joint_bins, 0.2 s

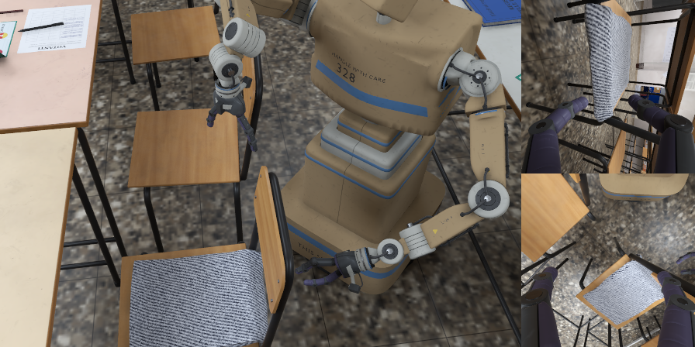R joints 138 9 -118 72 -83 41 56, 483 -184 781, -1 0 -100, 0 100 0, 126, tips 0 -74 146, 0 74 147. L joints 59 36 -90 75 9 5 -118, 575 127 507, 63 -68 -37, 27 -26 93, 52, tips 0 34 146, 0 -34 146. Torso joints 200. Camera 1250 523 1800, -52 -41 -75, -61 79 -1

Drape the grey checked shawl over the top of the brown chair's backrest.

131 131 133 134 127 125 132 255 128 128 128 128 128 128 128 130 132 132 127 127 125 105 128 128 128 128 128 128 115
